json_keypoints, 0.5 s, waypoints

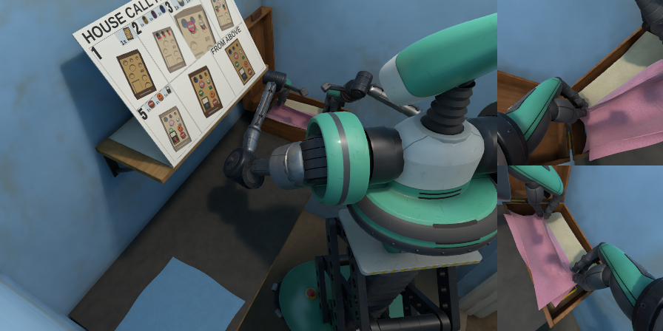R 501 53 109, -6 16 -98, 100 2 -6, 0, tips 16 37 125, 25 52 126, 7 51 125, -10 43 56, -22 42 51. L 610 208 104, 15 10 -98, -85 52 -8, 0, tips 13 -38 126, 24 -49 125, 6 -52 126, -10 -43 56, -22 -42 51. Base. Camera -395 412 912, 65 -4 -76, -10 -99 -3
{"right": {"points": [509.0, 33.3, 227.3, 491.4, 52.7, 109.8, 511.3, 53.1, 108.6], "thumb": [15.6, 36.7, 125.1], "index": [24.9, 51.6, 126.0], "middle": [6.7, 51.3, 125.2], "ring": [-9.8, 42.8, 55.6], "little": [-21.9, 41.7, 50.6]}, "left": {"points": [591.2, 196.6, 221.5, 601.2, 213.3, 102.7, 618.2, 202.9, 104.4], "thumb": [13.3, -37.9, 125.6], "index": [23.6, -49.4, 125.4], "middle": [6.1, -51.8, 126.0], "ring": [-10.1, -43.3, 55.8], "little": [-21.8, -42.0, 51.3]}, "base": [0.0, 0.0, 0.000]}

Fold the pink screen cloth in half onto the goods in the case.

{"right": {"points": [537.5, 22.4, 218.3, 516.3, 39.2, 101.0, 536.2, 39.1, 99.1], "thumb": [16.9, 57.0, 117.6], "index": [21.3, 41.2, 121.9], "middle": [5.5, 43.0, 120.9], "ring": [-10.0, 42.7, 55.6], "little": [-21.1, 40.5, 51.9]}, "left": {"points": [637.3, 177.7, 215.4, 627.8, 198.5, 97.2, 644.7, 187.8, 95.6], "thumb": [17.0, -60.7, 117.7], "index": [20.7, -39.6, 121.4], "middle": [5.3, -42.1, 120.9], "ring": [-10.2, -43.1, 55.6], "little": [-21.2, -41.2, 51.9]}, "base": [0.0, 0.1, -0.001]}
